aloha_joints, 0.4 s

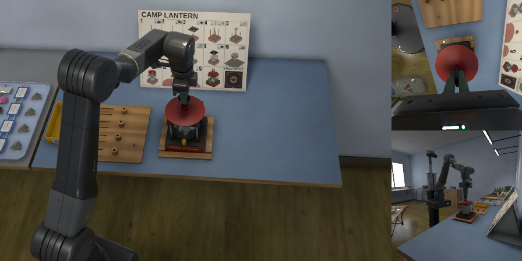R joints 0 44 66 0 71 74, 646 -65 997, 0 0 -100, 96 28 0, 8. Torso joints 462. Camera -192 -496 2067, 55 26 -80, 39 -92 -3
[-0.001, 0.765, 1.145, -0.003, 1.231, 1.290, 0.08, 0.462]

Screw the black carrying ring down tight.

[0.000, 0.765, 1.144, -0.002, 1.232, 1.302, 0.47, 0.462]
